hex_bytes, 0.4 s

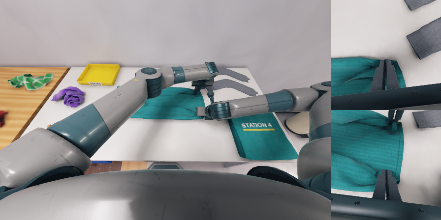R 228 614 377, 0 86 51, 100 0 0, 4. L 230 616 568, 0 94 34, 100 0 0, 5. Base. Head 0 57. Camera 1437, 0 84 54, 100 0 0

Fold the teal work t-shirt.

7F87FF808800800800F3F8048018028028087E9FFF800800800800800
